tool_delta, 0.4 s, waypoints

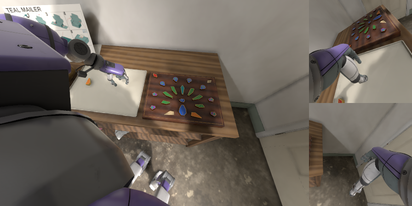R 477 173 -32, 0 100 1, 73 -1 68, 96, tips 15 -12 123, 21 106 124, 4 106 125, -13 107 122. L -182 443 359, 0 100 0, -97 0 -22, 28, tips 15 -16 124, 15 -77 126, 7 -43 74, -10 -40 66. Base. Head 37 62. Camera 515, 0 88 47, 100 0 0

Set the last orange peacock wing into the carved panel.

R500500500 L432638500500500535499t500500500m500500500r500500499 B500500500 E500500
